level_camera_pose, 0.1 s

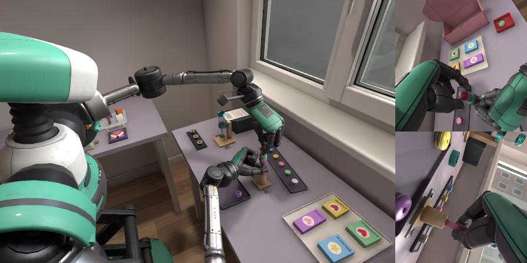R 164 524 502, 94 34 3, -3 -1 100, 0, tips 16 35 124, 17 51 126, 7 45 63, -10 43 56, -22 42 51. L 159 431 496, 0 100 0, -63 0 78, 0, tips 1 -37 125, 28 -57 125, 6 -44 78, -10 -40 70, -21 -39 63. Base. Camera 603, -6 57 82, 99 11 0
R541631376594534503497499600000t500500500i500500500m500500500r500500500l500500500 L540608374500600500437500578000t500500500i500500500m500500500r500500500l500500500 B500500500

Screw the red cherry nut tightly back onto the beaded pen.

R541631375594534503497499600000t501519493i503484494m500499501r500499500l501500500 L540608374500600500437500578008t508506500i493493500
